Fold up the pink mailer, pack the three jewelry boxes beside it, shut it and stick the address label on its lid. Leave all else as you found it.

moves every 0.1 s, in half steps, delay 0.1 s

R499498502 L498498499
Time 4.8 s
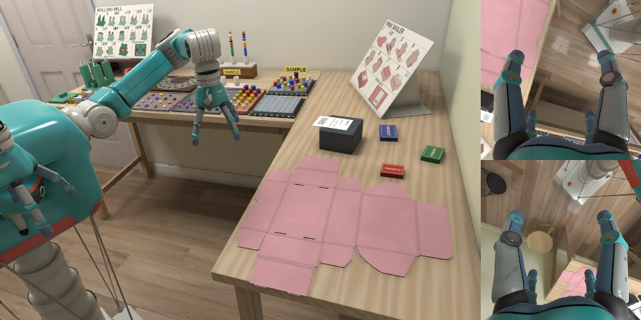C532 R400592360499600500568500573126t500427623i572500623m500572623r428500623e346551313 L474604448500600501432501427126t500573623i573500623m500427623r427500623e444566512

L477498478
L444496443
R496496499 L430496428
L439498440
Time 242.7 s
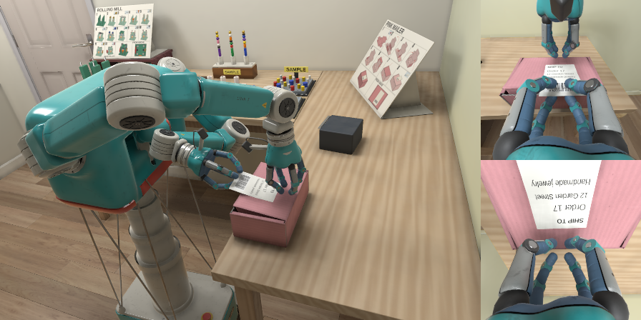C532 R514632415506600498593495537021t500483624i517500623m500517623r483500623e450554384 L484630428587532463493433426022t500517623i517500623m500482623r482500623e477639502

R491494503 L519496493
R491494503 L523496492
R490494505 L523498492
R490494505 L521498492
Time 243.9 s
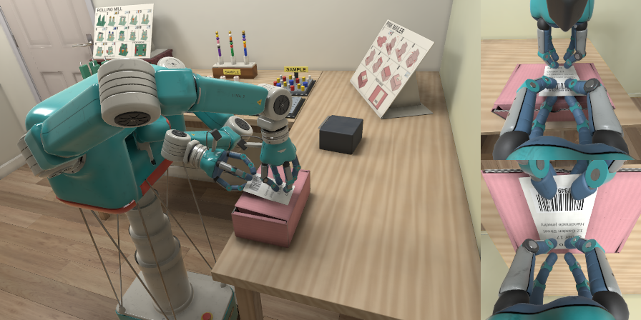C532 R511631416506600498593495537021t500483624i517500623m500517623r483500623e448552383 L492630425587532463493433426022t500517623i517500623m500482623r482500623e480638503

L496496501
hold
hold
hold
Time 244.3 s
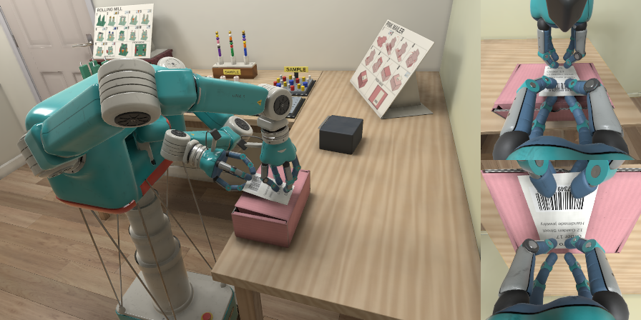C532 R511631416506600498593495537021t500483624i517500623m500517623r483500623e448552383 L492629425587532463493433426022t500517623i517500623m500482623r482500623e480638503

R501500496 L503498497498504499500
R504502495 L508498494498510499500
R504502495 L507504496
L502510499
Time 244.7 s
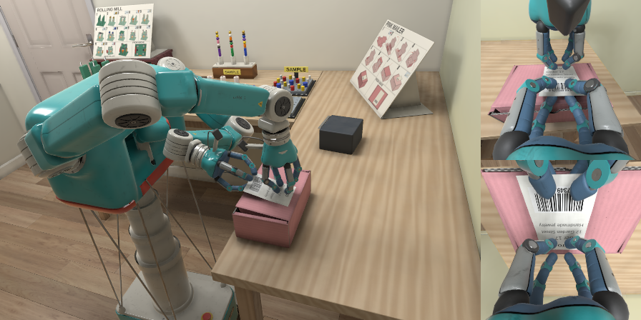C532 R512631415506600498593495537021t500483624i517500623m500517623r483500623e449553383 L493629424586531459489433427021t500517623i517500623m500483623r482500623e481638505

L498510499
R498496501 L498506499
hold
L499500502
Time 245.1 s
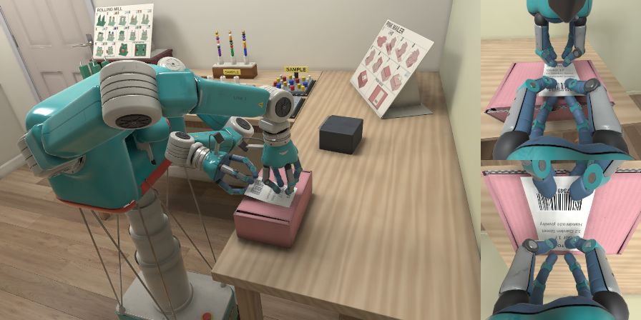C532 R512632415506600498593495537021t500483624i517500623m500517623r483500623e449553383 L493632424586531459489433427021t500517623i517500623m500483623r482500623e481639506

hold
Lr501500500
L498496499m500498501
L498488499
